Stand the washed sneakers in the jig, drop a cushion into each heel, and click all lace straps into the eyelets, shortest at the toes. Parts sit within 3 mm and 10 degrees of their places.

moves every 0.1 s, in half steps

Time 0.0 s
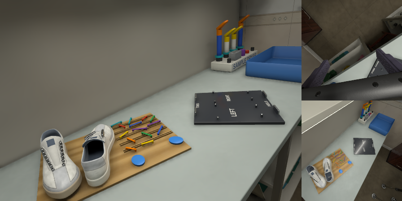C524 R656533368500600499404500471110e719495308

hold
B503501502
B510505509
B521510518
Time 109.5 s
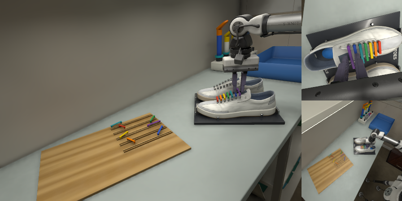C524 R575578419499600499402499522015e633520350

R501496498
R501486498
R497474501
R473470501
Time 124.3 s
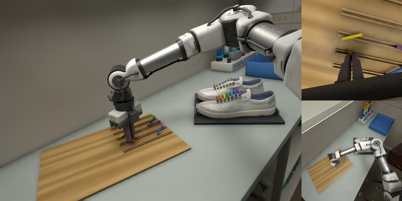C524 R470598392497600503562499579005e559515387

R509442504500502500500
R516420511500506500500
R535414524498514499500
R554420537498520499500
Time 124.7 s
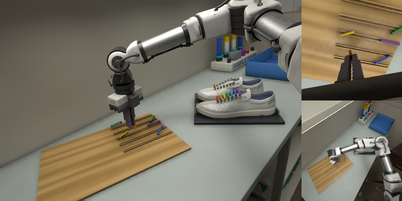C524 R474583395497600503566499575005e564507385

R570436546498524499500
R579452552498526499500
R584468558498530499500
R587476560498532499500
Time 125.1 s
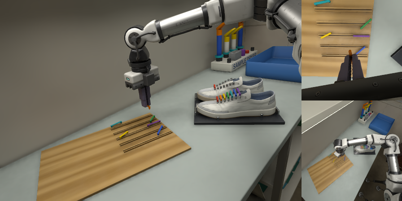C524 R488573404498600503577500564005e578501381

R589484561498532499500
R589490561498534499500
R587496560498536499500
R587500560498536499500
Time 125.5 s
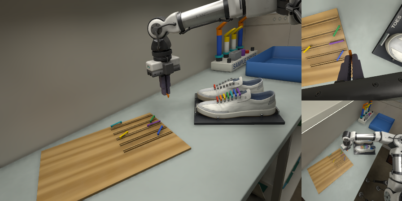C524 R509569418499600502592500539005e590499377

R588502558498534499500
R588500558500534500500
R589500561500534500500
R589502561498534499500
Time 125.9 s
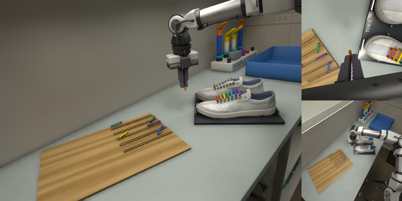C524 R528569431499600501599501515005e598500374

R589504561498534499500
R587504560500532500500
R589506561500528500500
R589508561500526500500
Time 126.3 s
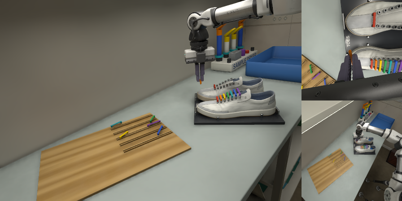C524 R547570444499600500600501492005e602503373

R587514560498522499500
R585520556498518499500
R568528546500512500500
R546532532
